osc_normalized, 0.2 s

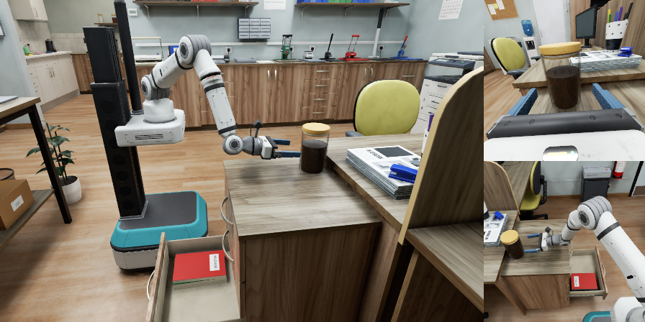R 594 -467 571, 99 1 -12, 1 -100 0, 110. Camera 272 -1392 955, 13 90 -41, 99 -15 -1

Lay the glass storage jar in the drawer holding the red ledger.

[-0.002, -0.001, -0.035, 0.007, -0.039, -0.001, -1.00]
